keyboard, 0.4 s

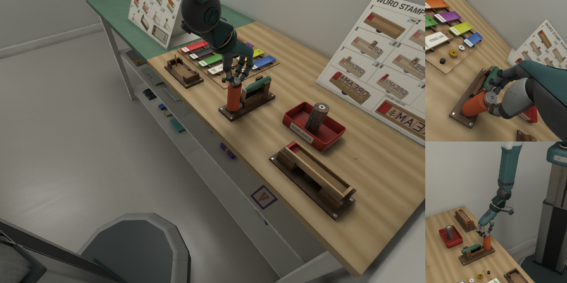R 63 373 530, -1 100 0, 84 0 55, 18, tips 8 31 124, 31 61 125, 12 67 125. Base. Camera 502, -1 78 63, 100 1 0

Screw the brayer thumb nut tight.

> x15 thumb 7 4 -2 index -4 -1 -1 middle -2 -5 -2
